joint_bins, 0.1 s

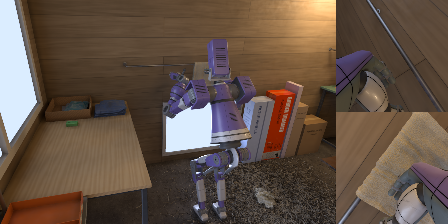R joints 68 21 3 113 40 -62 85, 640 -181 325, 54 84 -4, 84 -55 -4, 43, tips 15 18 124, 21 76 126, 4 76 125, -12 77 121. L joints 73 22 -25 125 -7 -79 126, 621 126 324, 84 -55 -4, -55 -84 4, 44, tips 15 -18 124, 21 -76 125, 4 -77 125, -12 -77 122. Torso joints 369. Base. Camera -1283 887 837, 86 -31 -40, -33 -94 2

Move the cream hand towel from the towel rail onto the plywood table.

128 128 128 128 128 128 128 115 128 128 128 128 128 128 128 128 128 128 128 128 128 128 128 128 128 128 128 116 128 128 128 128 128 128 128 128 128 128 128 128 128 124 122 118
